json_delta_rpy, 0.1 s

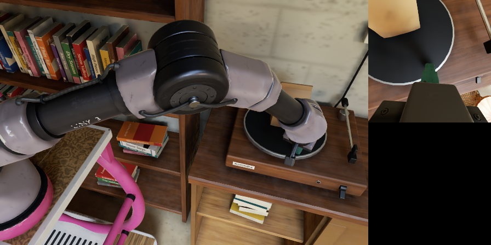R 872 349 15, 16 43 -89, 94 -35 0, 0. Camera 706 -306 708, -21 68 -70, 96 29 -1

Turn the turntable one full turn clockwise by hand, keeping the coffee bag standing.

{"arm": {"position": {"x": -21.0, "y": -1.7, "z": 0.0}, "rotation": {"roll": -0.3, "pitch": 0.0, "yaw": -3.1}}}
